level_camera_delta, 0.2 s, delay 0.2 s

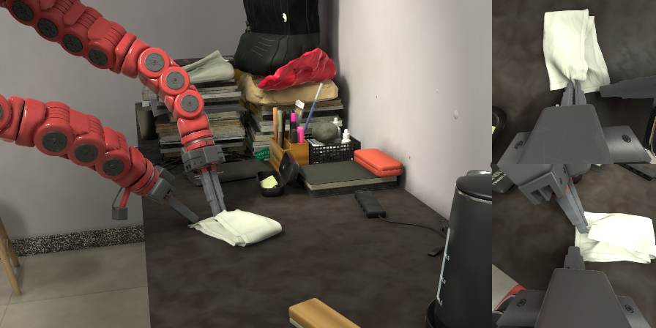R -137 458 1186, 54 73 42, 62 0 -78, 0. L -79 457 1213, 25 89 -38, -83 0 -55, 3. Camera 474, -1 28 96, 100 5 0

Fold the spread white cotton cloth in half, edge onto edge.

R497488498499500503500 L498494499504500502499
